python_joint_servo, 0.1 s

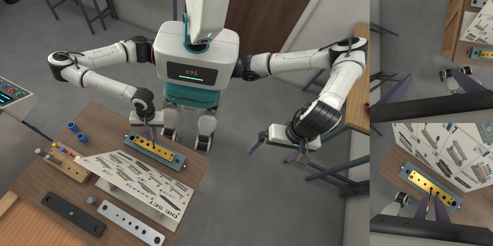R joints 109 42 -101 128 -84 81 74, 361 -131 129, 11 3 -99, 18 -98 -1, 20. L joints -21 131 37 99 -51 92 -150, 407 330 298, 0 0 -100, 0 -100 0, 128. Torso joints 285. Base. Camera 678 58 910, -47 -6 -88, -19 98 4
right.servo_j([1.907, 0.727, -1.765, 2.231, -1.461, 1.407, 1.297])
right.gripper.move(0.020)
left.servo_j([-0.369, 2.282, 0.644, 1.729, -0.898, 1.609, -2.610])
left.gripper.move(0.128)
torso.move(0.285)
base.move(0.000, 0.000, 0.000)

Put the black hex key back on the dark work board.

right.servo_j([1.921, 0.732, -1.781, 2.151, -1.350, 1.425, 1.347])
left.servo_j([-0.368, 2.283, 0.645, 1.727, -0.896, 1.612, -2.610])
torso.move(0.284)
